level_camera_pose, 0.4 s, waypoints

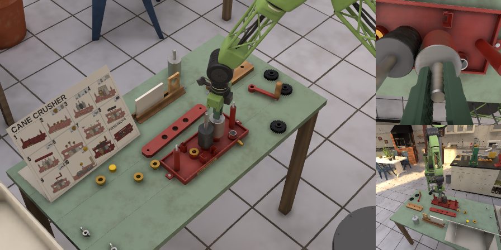R 115 1367 1271, 0 100 0, 42 0 91, 13. Base. Camera 1499, 0 74 67, 100 -1 0
R529842568500600500542500591013 B500500500

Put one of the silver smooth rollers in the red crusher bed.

R529844568500600500542500591000
